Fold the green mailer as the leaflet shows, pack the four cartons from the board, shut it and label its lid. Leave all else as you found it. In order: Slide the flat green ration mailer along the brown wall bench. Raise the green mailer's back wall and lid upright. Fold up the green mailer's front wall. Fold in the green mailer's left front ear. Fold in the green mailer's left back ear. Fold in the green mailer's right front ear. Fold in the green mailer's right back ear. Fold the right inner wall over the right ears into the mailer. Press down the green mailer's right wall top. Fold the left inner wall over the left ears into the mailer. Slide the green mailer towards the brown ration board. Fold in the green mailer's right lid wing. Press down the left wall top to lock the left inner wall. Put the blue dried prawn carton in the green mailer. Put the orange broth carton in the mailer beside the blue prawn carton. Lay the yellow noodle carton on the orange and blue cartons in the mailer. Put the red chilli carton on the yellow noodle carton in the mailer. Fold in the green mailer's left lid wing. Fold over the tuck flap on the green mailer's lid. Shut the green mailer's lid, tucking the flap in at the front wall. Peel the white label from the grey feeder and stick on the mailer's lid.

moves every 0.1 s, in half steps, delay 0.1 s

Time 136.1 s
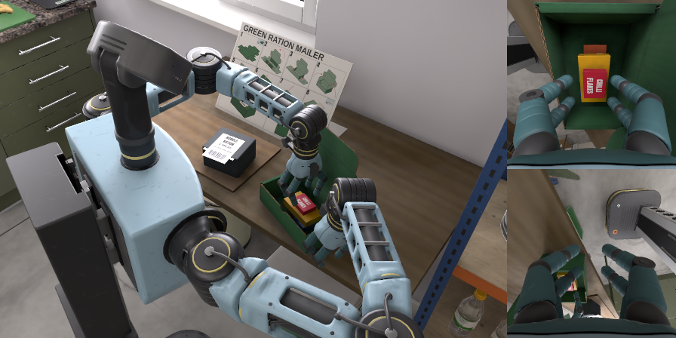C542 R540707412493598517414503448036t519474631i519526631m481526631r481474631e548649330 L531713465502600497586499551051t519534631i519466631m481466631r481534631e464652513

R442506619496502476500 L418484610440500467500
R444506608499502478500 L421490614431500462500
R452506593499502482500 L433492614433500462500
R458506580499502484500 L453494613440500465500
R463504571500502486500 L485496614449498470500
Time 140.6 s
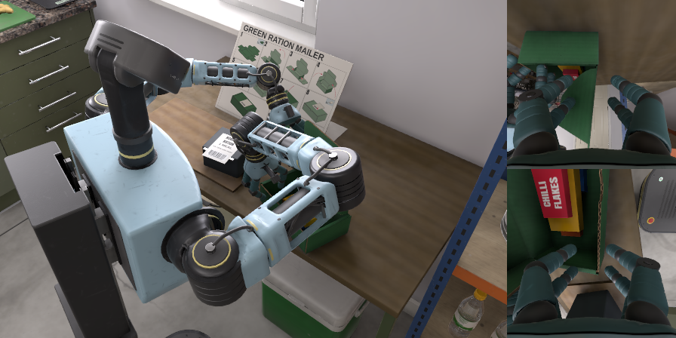C542 R512720473523596515417528451040t519472631i519528631m481528631r481471631e540647403 L534709493537567436586501551052t519534631i519466631m481464631r481534631e438667524

L519500477t500491498i500514498m500518497r500486497
L511500482t500490498i500516497m500520496r500484496
Rr500503501 L508500487t500498500i500505499m500507499r500495499
R502512498 L506502489t500496500i500504500m500508500r500495500
L506502489t500496500i500502500m500506500
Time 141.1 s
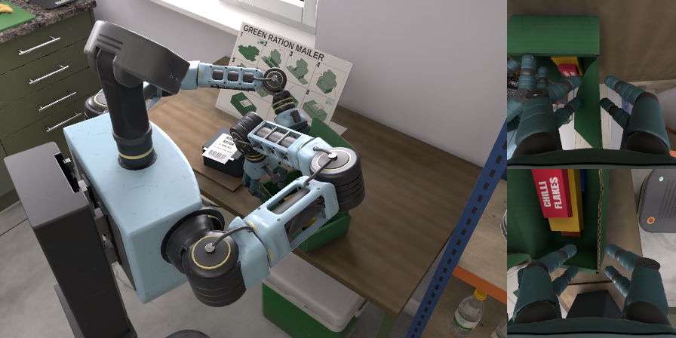C542 R512720473523596515417528451040t519472631i519528631m481528631r481471632e540647403 L537709489537567436586502551030t519526630i519479629m481478629r481521629e441667523

L506502489502500500500i500503500r500497500
Rr500504500 L506500489t500496500i500504500m500505500r500496500
L509500491t500496500i500504500m500505500r500496500
L509500491t500495500i500506499m500506499r500494499
L509500491500500498500t500495499i500507498m500507498r500493498
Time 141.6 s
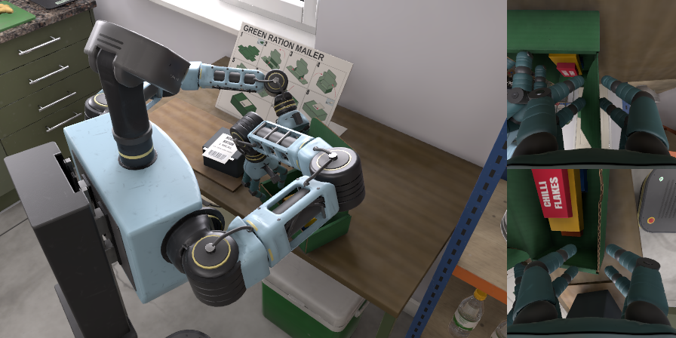C542 R512720473524596515417528451040t519472631i519528631m481528631r481471631e540647403 L538709487537567436586501551020t519519630i519483629m481485629r481517629e442667523

L509500491t500494499i500508498m500508498r500491498
L509498491t500494498i500508497m500509497r500490497
L509498493t500494498i500508498m500509497r500490497
Rr500504501 L507498493502500500500t500494499i500508498m500510497r500490497
L507498493t500494499i500507498m500511496r500489496
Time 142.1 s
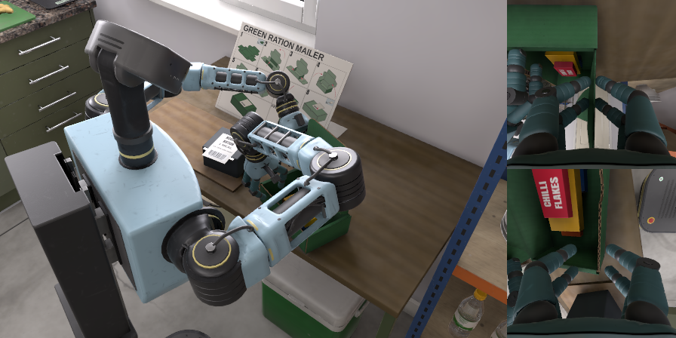C542 R512720473524596515417528451040t519472631i519528631m481528631r481471631e540647403 L540709487538567436586500551002t519512628i519493627m481491628r481511628e443667523

L509498493i500507497m500513495r500488495
Lt500494498i500508496m500514494r500487494
L509498493t500494497i500509495m500515493r500486493
Lt500493497i500511495m500516493r500484493
Rr500505501 Li500512494m500517492r500483492
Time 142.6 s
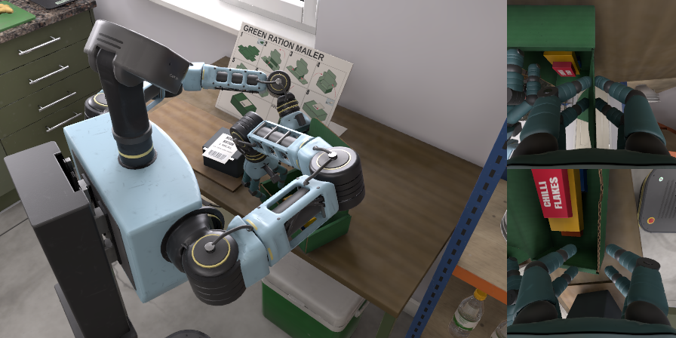C542 R512720473524596515417528451040t519472631i519528631m481528631r481471631e540647403 L540709487538567436586500551000t519510628i519494627m481491628r481510628e443667522

Lt500492496i500513493m500518491r500482491
Li500514492m500519490r500481490
Lt500491495i500515491m500520489r500480489
R502506498 L505500493i500516491m500521489r500479489
R501496496 L505504493t500490495i500517490m500522488r500478488
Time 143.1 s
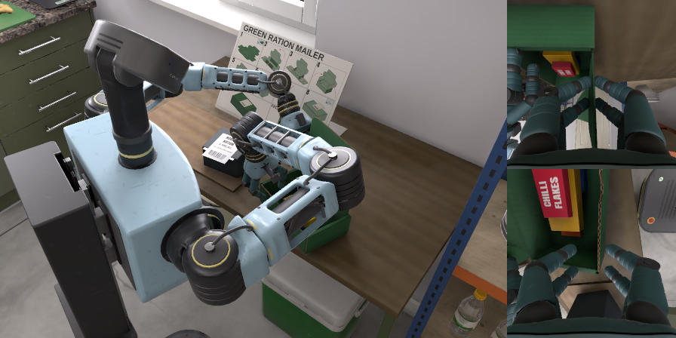C542 R512720473524596515417528451040t519472631i519528631m481528631r481471631e540647403 L540709487538567436586500551000t519509628i519494627m481492628r481510628e443667522

R507470491496500503500r500506500 Lt500489495i500518490m500523487r500477487
R513436478 L503504493t500488494i500519489m500524486r500476486
R522402470500500498500r500501499 Li500519488r500475485
R530382469501500496500r500497499
R534372472503500493500
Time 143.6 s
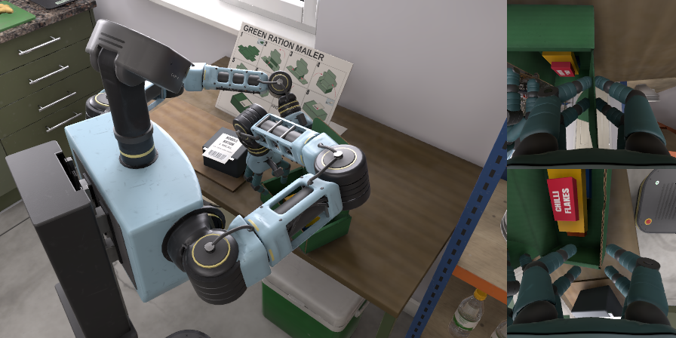C542 R515710471523596514417527451040t519472631i519528631m481528631r481476631e543641398 L541709487538567436586500551000t519509628i519495627m481492628r481510628e444667522

R537370476503500493500r500497500 Lm500524485
R537370478503500493500r500498500
R540372482503500491500
R547382491504500489500
R557396505508500487500
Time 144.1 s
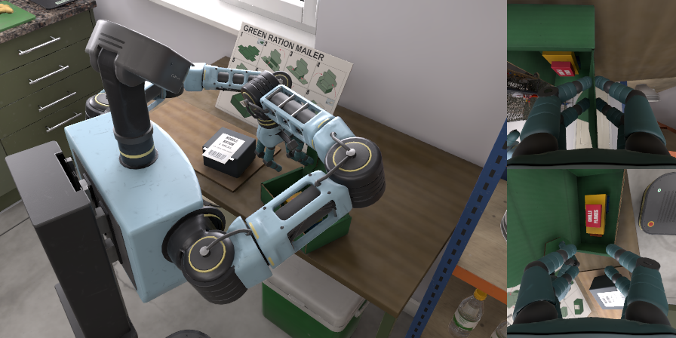C542 R522684467528595517419533452040t519472631i519528631m481528631r481472631e544630390 L541709487538567436586500551000t519510628i519495626m481492628r481510628e444667522

R572414521509500482500
R587432539513500478500
R597446552514500473500
R604454558516500471500
R607470562514500475500
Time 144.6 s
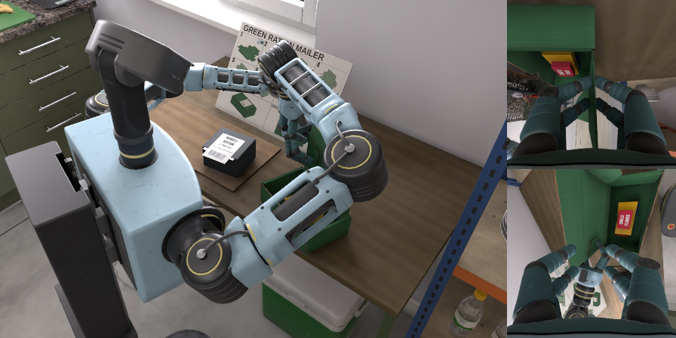C542 R539668474540589524424546455040t519472631i519528631m481528631r481472631e542626389 L541709487538567436586500551000t519510628i519495626m481492628r481510628e443667522

R609492562513500480500
R586516547
R548530523
R506532499503500495500e504506499
R475524482
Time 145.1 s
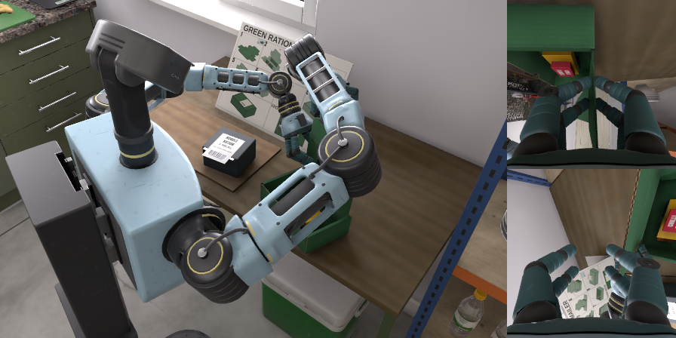C542 R556668485549583529429556458040t519472631i519528631m481528631r481472631e541628393 L541709487538567436586500551000t519509628i519495626m481492628r481510628e443667522

R461518474
R455520473
R457528472i500503500
R462538476i500506501m500506501
R471546480495500507500t500499500i500509502m500509502r500499500
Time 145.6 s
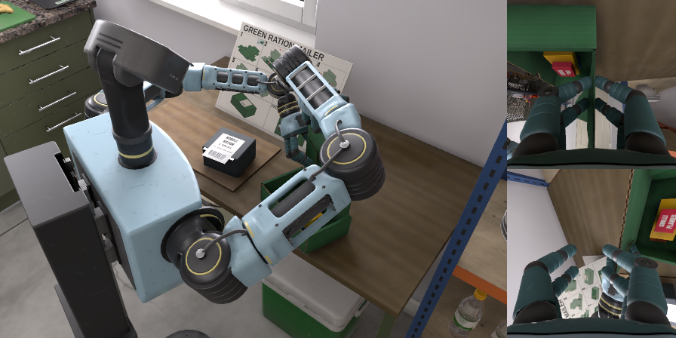C542 R548671480549582530430558458033t519472631i519521629m481521629r481472631e542627390 L540709486538567436586499551000t519510628i519495626m481491628r481509628e444667522

R482554487489500518500i500512502m500512502
R491552491483500531500i500512502m500512502
R497552494476500542500i500509501m500509501 L501504496
R499548496471500549500i500506501
R502548498470498551500 L501504496500498500500
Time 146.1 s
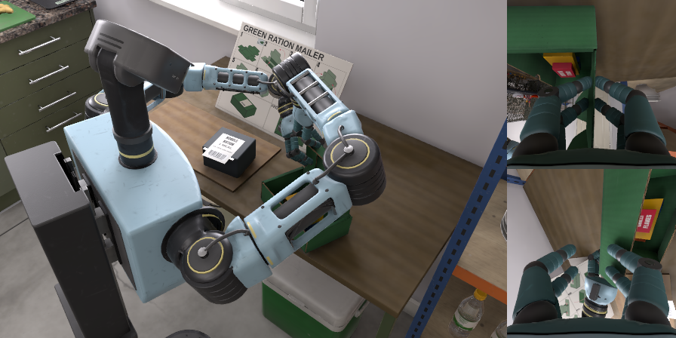C542 R544680478534592520421539453043t519471631i519530631m481530631r481471631e543633393 L541709486538567436586499551000t519510628i519495626m481491628r481509628e443667522

R504548499473498549500
R506546499475500544500i500505501 Li500518489r500478487
R504538499481500535500i500504501
R502526500m500503501
R500510498m500498500
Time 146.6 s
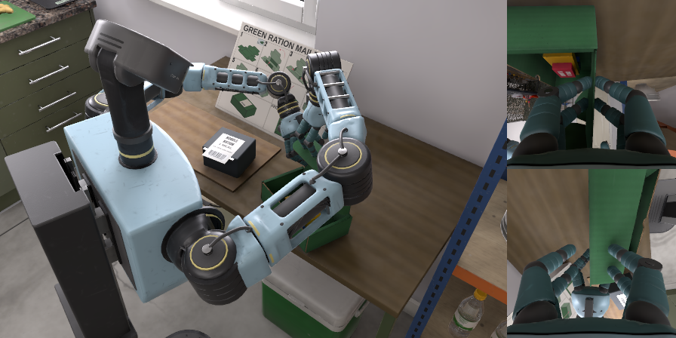C542 R544688478504600502414504449044t519471631i519531631m481534631r481471631e541640400 L541709486539567436586499551000t519510628i519495626m481490628r481508628e443668522

R495496495i500502501m500495500 Lt500488495m500527484
R495490495
Ri500501500
Ri500499500m500497499
hold
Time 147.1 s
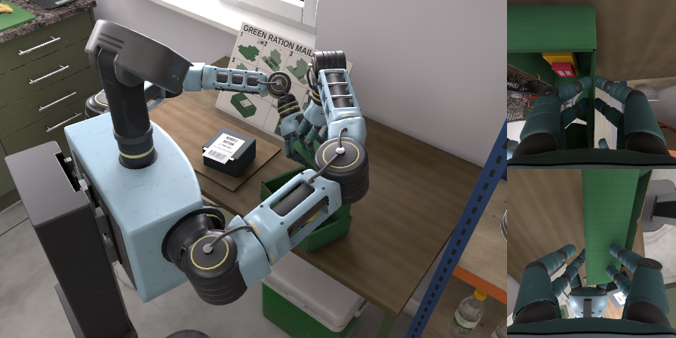C542 R544687477502600501414502449045t519471631i519532632m481530632r481471631e541640400 L541709486539567436586499551000t519510628i519495626m481491628r481509628e443668522

Ri500498499
Rm500499500
Ri500498499 Lt500491496i500514492m500521488r500482490
Ri500497500 L501502496t500497499i500505498m500507497r500493497
Ri500498500m500501500 Lt500501500i500499500m500499500r500501500
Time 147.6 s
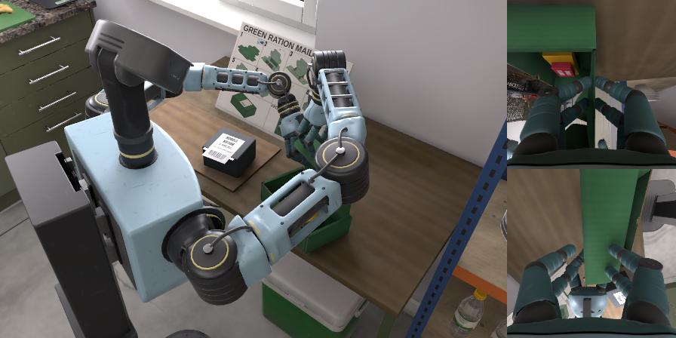C542 R543687478502600501414502449043t519471631i519531631m481528631r481471631e541640400 L541709486539567436586499551000t519510628i519495626m481491628r481509628e443668522

L494502503t500503500i500497500m500497500r500503500
Rm500501501 L484504515t500505500i500495500m500495500r500505500
L461504549t500516502i500481503m500484502r500516502
Ri500498500 L440502582t500504503i500493505m500493503r500504503
L431500604t500499501i500500502m500504500r500497501
